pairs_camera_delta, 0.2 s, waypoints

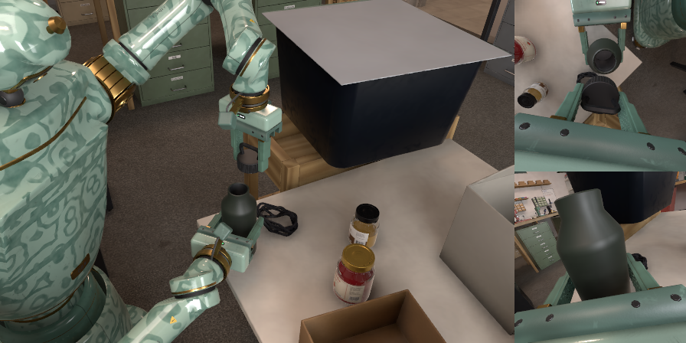R -33 99 912, 35 -51 78, 93 23 -27, 70. L -13 -25 844, 0 79 62, -79 -38 49, 51. Camera 723, 0 -79 -62

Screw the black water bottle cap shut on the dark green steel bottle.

R: position x=+0 y=+0 z=+0 rotation rx=+0.0 ry=+0.0 rz=+0.0 grip=-10 | L: position x=-14 y=+20 z=-10 rotation rx=+0.0 ry=+0.1 rz=+0.1 grip=-10
